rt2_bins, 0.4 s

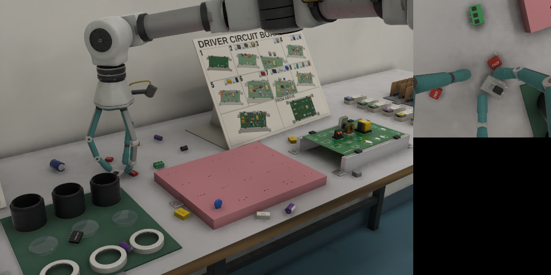R 699 -250 18, 0 0 -100, -26 97 0, 37, tips 0 -24 199, 22 12 200, -21 13 200. Base. Camera 81 426 457, 46 -80 -38, -87 -50 0

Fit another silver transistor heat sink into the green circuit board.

0 127 128 124 128 128 128 218 128 132 128 124 126 127 131 125 127 128 128 128
